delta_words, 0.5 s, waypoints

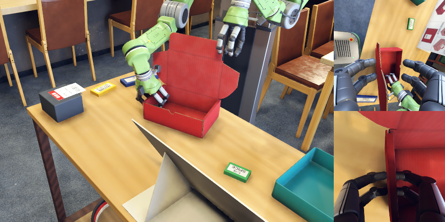R -20 654 1011, 27 94 19, 85 -13 -51, 5, tips 18 -11 128, 18 11 127, -18 11 127, -18 -11 126. L 218 408 959, -15 94 -29, -46 -33 -83, 55, tips 18 35 135, 18 -35 136, -18 -35 136, -18 35 136. Base. Camera 672, 2 56 83, 100 -4 0

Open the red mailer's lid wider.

R right 1 down 8 away 3 tipaway 0 close 5t501510493i500483490m500485492r500515492 L left 24 down 47 away 66 tipnear 2 tipleft 1 open 1t500500500i500500500m500500501r500501500 B500500500
